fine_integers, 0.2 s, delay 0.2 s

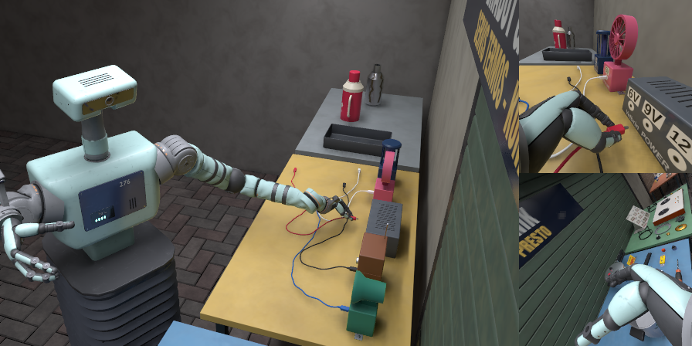R 455 -252 530, 63 77 -12, 72 -64 -27, 81, tips 13 -10 103, 18 89 104, 3 90 105. L 316 795 44, 64 41 -65, 54 -84 0, 3, tips 15 -26 104, 15 -46 106, 6 -38 53. Base. Camera 1150 -420 1033, -65 58 -49, 67 74 1
45538,-25183,52989,-18383,-5727,-14248,8060,1260,-1034,10330,1784,8898,10428,339,8962,10529,31551,79514,4443,-25471,-7506,-11696,331,1529,-2591,10403,1455,-4574,10579,574,-3790,5272,0,0,0

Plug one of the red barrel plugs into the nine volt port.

45468,-25244,53029,-18364,-5720,-14258,8060,1258,-1031,10331,1784,8896,10429,337,8961,10529,32026,79823,4099,-25363,-7701,-11625,0,1411,-3388,10203,1560,-3577,10183,574,-3741,5326,-1,0,-1
